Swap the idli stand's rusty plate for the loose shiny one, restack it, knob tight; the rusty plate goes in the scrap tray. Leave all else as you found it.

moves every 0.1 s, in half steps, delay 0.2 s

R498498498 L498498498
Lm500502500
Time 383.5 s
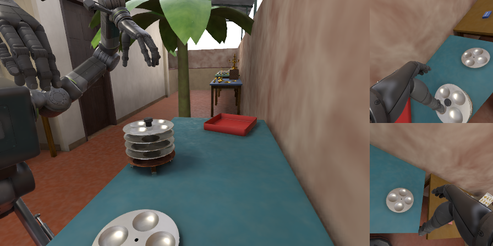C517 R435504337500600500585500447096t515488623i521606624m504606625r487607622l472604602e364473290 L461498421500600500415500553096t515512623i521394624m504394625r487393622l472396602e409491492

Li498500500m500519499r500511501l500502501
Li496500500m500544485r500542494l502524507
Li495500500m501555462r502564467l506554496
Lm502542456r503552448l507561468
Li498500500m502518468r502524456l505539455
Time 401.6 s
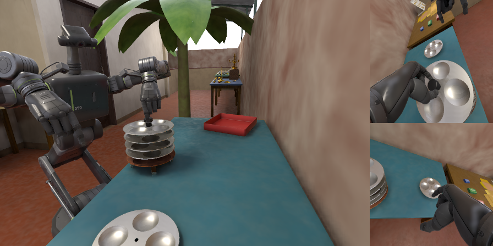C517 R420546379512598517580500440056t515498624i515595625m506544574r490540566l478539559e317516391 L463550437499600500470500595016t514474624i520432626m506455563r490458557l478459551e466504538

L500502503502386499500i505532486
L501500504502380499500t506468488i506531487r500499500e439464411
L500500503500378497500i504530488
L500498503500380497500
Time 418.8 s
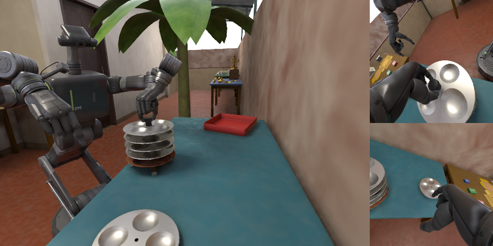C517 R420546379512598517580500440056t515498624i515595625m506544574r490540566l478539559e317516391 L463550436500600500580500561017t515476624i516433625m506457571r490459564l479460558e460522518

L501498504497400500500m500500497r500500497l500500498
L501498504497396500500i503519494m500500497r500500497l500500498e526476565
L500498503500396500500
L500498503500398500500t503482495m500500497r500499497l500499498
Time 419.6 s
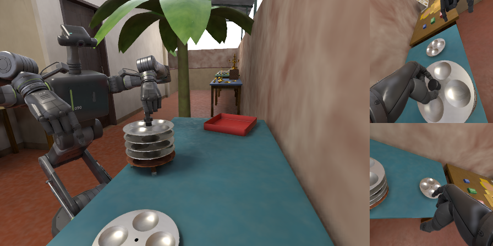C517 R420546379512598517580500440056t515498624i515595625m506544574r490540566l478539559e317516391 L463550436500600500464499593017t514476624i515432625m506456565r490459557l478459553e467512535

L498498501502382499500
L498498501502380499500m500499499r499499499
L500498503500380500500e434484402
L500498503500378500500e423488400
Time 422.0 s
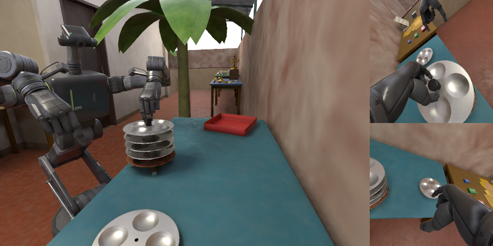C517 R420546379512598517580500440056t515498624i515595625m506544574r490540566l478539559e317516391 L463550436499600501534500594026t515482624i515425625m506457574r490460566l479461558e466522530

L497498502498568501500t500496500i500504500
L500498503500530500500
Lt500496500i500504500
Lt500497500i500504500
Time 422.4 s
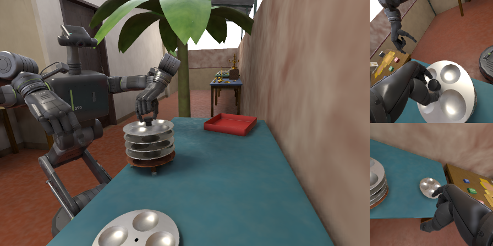C517 R420546379512598517580500440056t515498624i515595625m506544574r490540566l478539559e317516391 L463550435499600500579501561023t515480624i515427625m506457574r490460566l478460559e460522517

L500498503499500498500t500497500i500504500
Lt500497500i500499500
Lt500501500i500501500
L500498503500482500500t501493499i501508499m500500499r500500499l501500499
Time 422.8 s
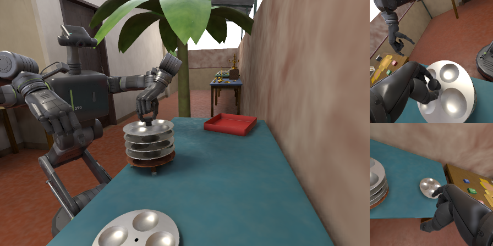C517 R420546379512598517580500440056t515498624i515595625m506544574r490540566l478539559e317516391 L463550436500600500580500560019t515477624i515430625m506457574r490460566l478460559e459522517

L498498504500446500500t501486497i502516496m500500497r500500497l501500497
L499498506500416500500t502480495i503519494e544506582
L500498507500402500500i502517495m500500497r500500497
L499498506500398500500t504480495i502519495m500500497r500500497l500500498
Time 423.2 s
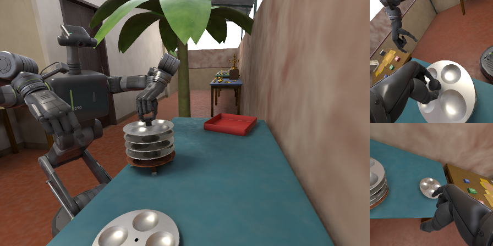C517 R420546379512598517580500440056t515498624i515595625m506544574r490540566l478539559e317516391 L463550436500600501564499577017t514476624i516432625m506457572r490460564l479460557e465523526

L498498504498398501500m500500497l500500498
L498498504497398500500i502520494m500500497r500500497l500499498e503456528
L498500504500396500500m500500497r500500497l501499498e494460502
L497500502500394500500e486472475
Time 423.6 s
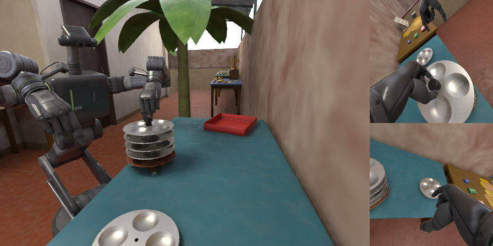C517 R420546379512598517580500440056t515498624i515595625m506544574r490540566l478539559e317516391 L463550436499600500499500600016t513475624i516431625m506457569r490460561l479460555e468517537

L497500502500388500500m500500497r500499497l500499498
L497500502502382499500
L497500502502380499500e451460417
L497498502502380499500t505482495m500499498r500499499l500499499
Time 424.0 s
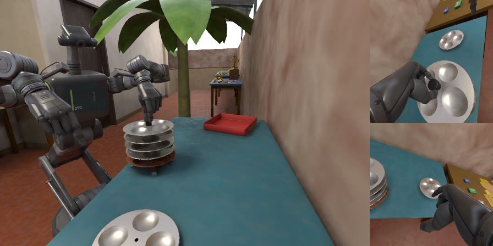C517 R420546379512598517580500440056t515498624i515595625m506544574r490540566l478539559e317516391 L463549436499600499431500572016t514475624i515431625m507457565r490460558l479459552e464511529

L497500502502378499500e429476398
L496500501503378500500e418480399
L496498501502392499500t503488497i502513497
L496498501502434499500t500497500i500503500m500500501
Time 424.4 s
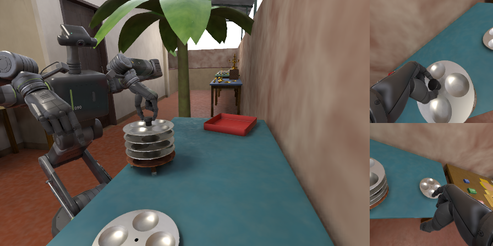C517 R420546379512598517580500440056t515498624i515595625m506544574r490540566l478539559e317516391 L463550436500600499400500497017t514475624i515432625m507456563r490459557l478458551e451505511

Lt500501500i500499500
Lt501502500i500499500
L498500504501514502500t501502500i500499500
L500500503500556500500t501503500i500498500e534486542
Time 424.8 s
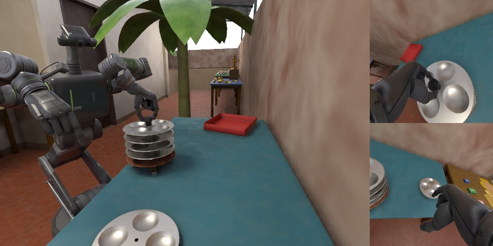C517 R420546379512598517580500440056t515498624i515595625m506544574r490540566l478539559e317516391 L463549436500600499409500459019t513476624i515429626m507456564r490459557l478458551e445506505

L500498503500596500500t500505500i500496500m500501502r500501502l500501502
L499496506500614500500t501504500i501496499m500501506l500501503
L499496506498618501500t501503500m500500506r500501506l501502505e565508594
L500498503498618501500i500499500m500500506r500500504l500501503
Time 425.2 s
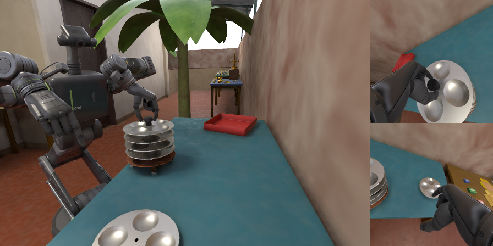C517 R420546379512598517580500440056t515498624i515595625m506544574r490540566l478539559e317516391 L463550436500600500400500503024t514480624i515426626m507456565r490459558l478458552e455504517

L501496502498616501500m500500505r500500503
L501498502500614500500r500500502l500500502e539538566
L501498502500610500500r500500502
L501496502498604501500r500500502
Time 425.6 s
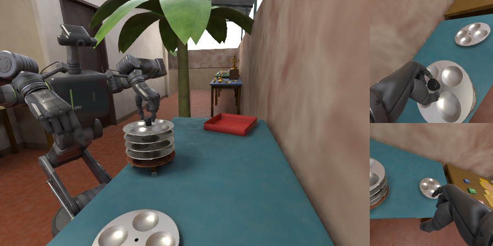C517 R420546379512598517580500440056t515498624i515595625m506544574r490540566l478539559e317516391 L462550436500600500434500575027t515482624i515424625m507457573r490460562l478460556e465509533

L501498502498600501500r500500502l500500501
L502498503498600501500r500500502
L501498502498602501500m500500501
L501498502500602500500l501501502
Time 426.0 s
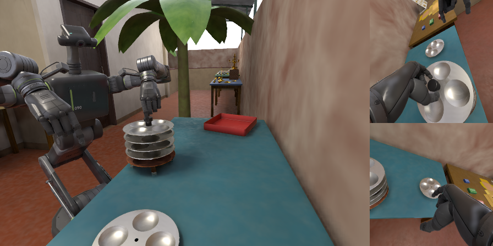C517 R420546379512598517580500440056t515498624i515595625m506544574r490540566l478539559e317516391 L463550436500600500501500600027t515482624i515424626m507457574r490460565l478460558e468518535

L500498503500604500500
L498498504500598500500t500498500i500503500
L498498504498566501500t500496500i500506500
L500498503499528498500t500496500
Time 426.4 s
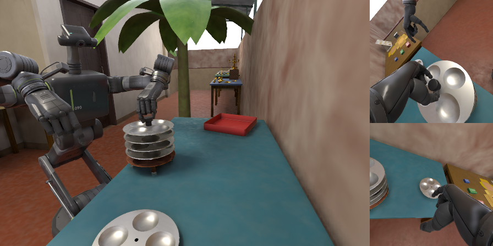C517 R420546379512598517580500440056t515498624i515595625m506544574r490540566l478539559e317516391 L463549436499600501566500575027t515482624i515424626m507457574r490460566l479461560e462522521

Lt500496500i500506500
Lt500501500i500502500
L500498503500500500500t500495500i501506499m500500499r500500499l500500499
Lt501488498i502513497m500500497r500500497l500500497
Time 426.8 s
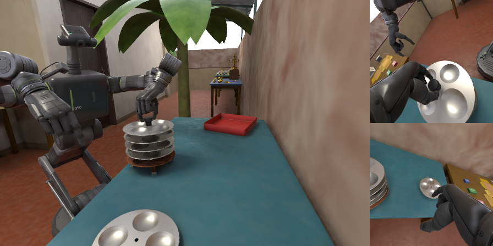C517 R420546379512598517580500440056t515498624i515595625m506544574r490540566l478539559e317516391 L463549436500600500580500560020t515478624i515430626m507457574r490460566l479461560e460522517

Lt502481495i503520494
L501498504500480500500t501481495m500500497r500500497l501500497
L501498504500442500500t501480495i502520494m500500497r500500497l501499498
L499498506500412500500m500500497l501499498e545504584
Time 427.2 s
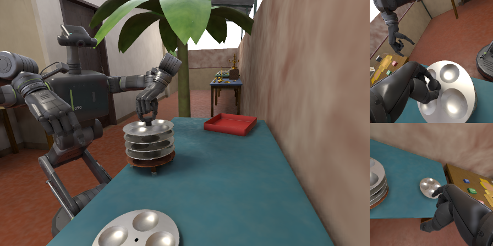C517 R420546379512598517580500440056t515498624i515595625m506544574r490540566l478539559e317516391 L463550435500600500580500561017t516476624i516433625m507457572r490460563l479461557e460522518

L499498506499400498500m500500497r500500497l500500498
L500498503500398500500m500500497r500500497l500500498
L500498503500398500500
L500498503500398500500t503481495m500500497r499499497l500499498e502452529
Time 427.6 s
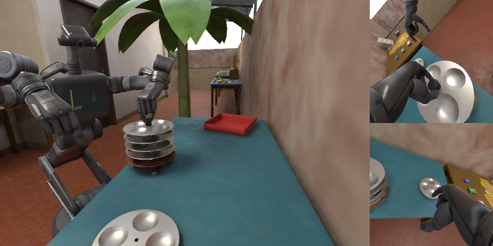C517 R420546379512598517580500440056t515498624i515595625m506544574r490540566l478539559e317516391 L463549436500600501532499595017t514476624i515432625m507457568r491460560l479460555e468521533

L498498504499396498500e494462502
L498498504500392500500
L500498503500386500500m500499498r500499499l500499498
L500498503500382500500
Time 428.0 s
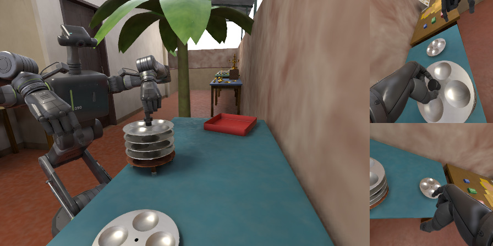C517 R420546379512598517580500440056t515498624i515595625m506544574r490540566l478539559e317516391 L463549436500600500462500593016t514475624i515432625m507456565r490459557l479459552e467513535

L497498502502382499500e452468419
L497498502502380499500t503482495i503519494m500499499r500498499e440472405
L497498502502380499500
L497498502502380499500e420488400
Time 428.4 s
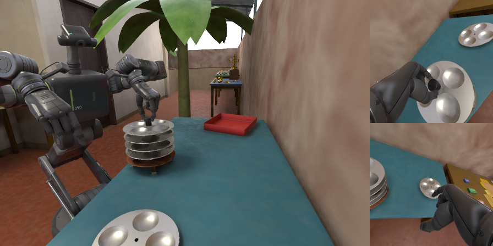C517 R420546379512598517580500440056t515498624i515595625m506544574r490540566l478539559e317516391 L463549436499600499407500536017t514475624i515432625m507455563r490458556l478458551e458507520

L497498502503396500500t502489498i502512498
L497496502502438499500t500498500i500502500r500501500
Lt500501500i500499500
Lt501502500i500499500
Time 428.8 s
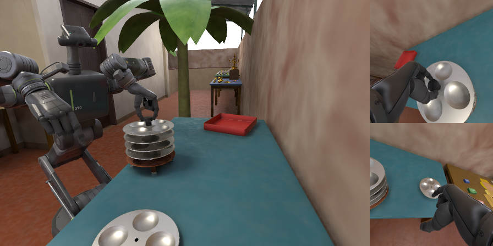C517 R420546379512598517580500440056t515498624i515595625m506544574r490540566l478539559e317516391 L463549436500600499407500463018t513476624i515431626m507455563r490457556l478458550e446506505

L498498504501518502500t501502500i500499500
L498498504501560502500t501502500i500498500
L500498503501598502500t501505500i500495499m500501504r500501502l500501502e560488577
L499498506500616500500t501504500i501495499m500501506r500501506l501502505
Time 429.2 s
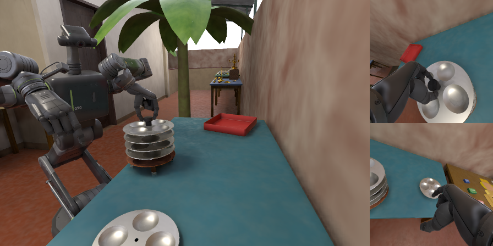C517 R420546379512598517580500440056t515498624i515595625m506544574r490540566l478539559e317516391 L463549435500600500406500467021t514478624i514429626m507455563r490458556l478458550e449505508

L499498506500620500500i501497500r500501505l500501504
L500498503498620501500m499500506l501502504e557520590
L501498502498618501500m499500505r500500502l500501504
L500496503498612501500m500501505r500500502l501501504
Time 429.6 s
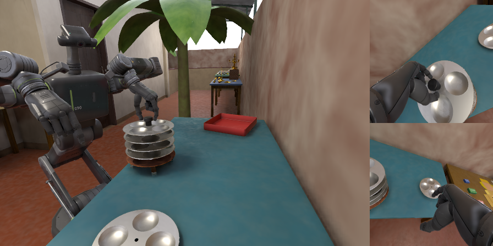C517 R420546379512598517580500440056t515498624i515595625m506544574r490540566l478539559e317516391 L463550436500600500411500545027t514482624i515424625m507456568r490459561l478460555e462506527

L500498503498608501500l500500503
L501498502498602501500r500500502
L501498502498602501500r500500502
L501498502500600500500
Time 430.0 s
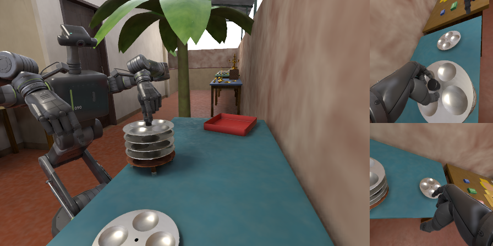C517 R420546379512598517580500440056t515498624i515595625m506544574r490540566l478539559e317516391 L463549436500600500468500595027t515482624i515424626m506457574r490459563l479461559e468515536

L501498502500602500500r500500502
L500498503500604500500
L500498503498604501500
L497498502498596501500t501497500i500504500
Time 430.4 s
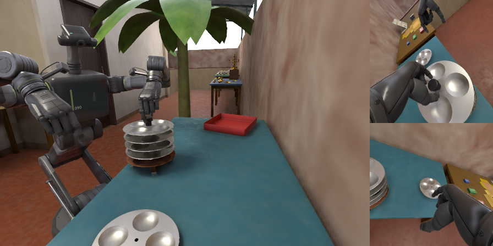C517 R420546379512598517580500440056t515498624i515595625m506544574r490540566l478539559e317516391 L463549436500600501537499593027t515482624i515424626m507457574r490459565l478461559e466522529

L497498502498562501500t501495500i500505500
L498498504499526498500i499505500
Lt500501500i500505500
Lt500498500i500503500
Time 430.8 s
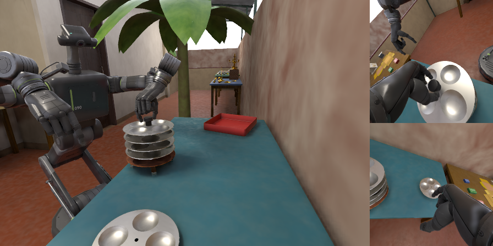C517 R420546379512598517580500440056t515498624i515595625m506544574r490540566l478539559e317516391 L463549435499600500580501560022t515479624i515428626m507457574r490459566l478461559e459522517

Lt500490498i501509498m500500498r500500498l500500499
Lt501483496i502516495m500500497r500500497l501500497
Lt501480495i502519494m500500497
L500496503500476500500m500500497r500500497l501499497
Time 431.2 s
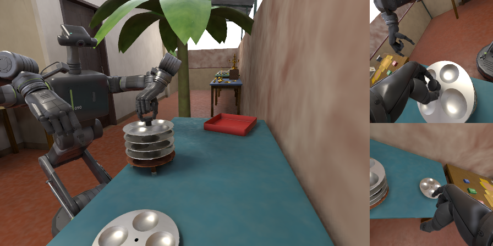C517 R420546379512598517580500440056t515498624i515595625m506544574r490540566l478539559e317516391 L463549436500600500580500560018t515477624i515432625m507457573r490459565l478461559e460522517

L500496503500440500500i503518495m500500497r500500497l501499498e535506561
L502498503500412500500t501480495m500500497l500500498
L501496504500400500500m500500497r499500497l500500498
L500496503499398498500
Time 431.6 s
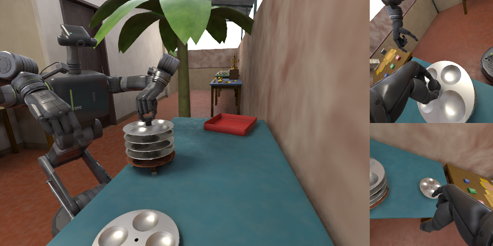C517 R420546379512598517580500440056t515498624i515595625m506544574r490540566l478539559e317516391 L463549436500600501561500579017t515476624i516433625m507457569r491459561l479460555e465523527

L500498503499396498500t503481495m500500497r500499497l500499498
L500498503498398501500e501454522
L500498503498396501500e493462498
L498498501500392500500t504481495m500499498r500499498l500499498e485474469
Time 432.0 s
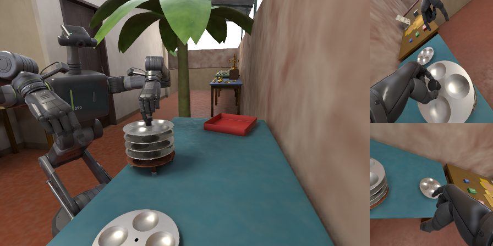C517 R420546379512598517580500440056t515498624i515595625m506544574r490540566l478539559e317516391 L463549436500600500495500600017t514476624i516432625m507457566r490459558l479460553e468517536

L498498501500386500500
L498498501500382500500
L498498501500380500500e448458417
L500496500500380500500
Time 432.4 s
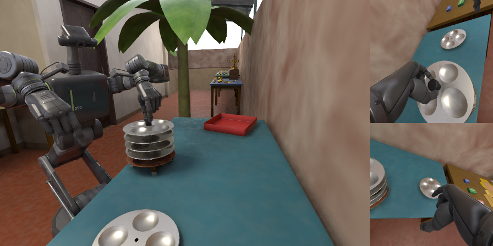C517 R420546379512598517580500440056t515498624i515595625m506544574r490540566l478539559e317516391 L463549436500600500428500569017t514476624i516432625m507456563r490458556l478459551e464511528

L500498503500378500500t505481495m500499499r499499500e428476399
L500498503501380502500e419484401
L500496503501400502500t503489498i500510498
L498496501500442500500t500499500i500501500m500501501r501501500
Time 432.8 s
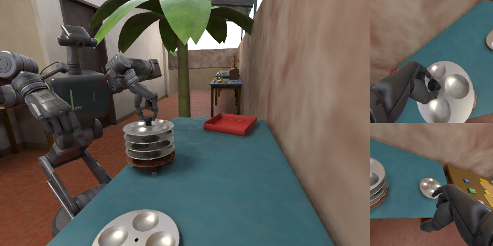C517 R420546379512598517580500440056t515498624i515595625m506544574r490540566l478539559e317516391 L463549436500600499400500493017t514476624i516432625m507455563r490457556l478459551e451505510

Lt500501500i501499500
L498498504501498502500t500502500i501499500
L498498504501522502500t501502500i501499500
L500498503500566500500t501502500i500498500e540486547
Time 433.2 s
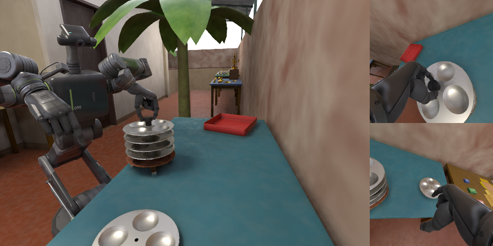C517 R420546379512598517580500440056t515498624i515595625m506544574r490540566l478539559e317515391 L463549435501600499409500459020t513478624i516430626m507456563r491458556l478459551e445506504

L500498503500602500500t501504500i500495500m500500503r500501502l500500502
L499498506501616502500i499495500m500500506r499501506l500501503
L498500504500618503500t501502500m500500506l500502506e564512592
L498498504498618501500t501501500m500500506l500501504
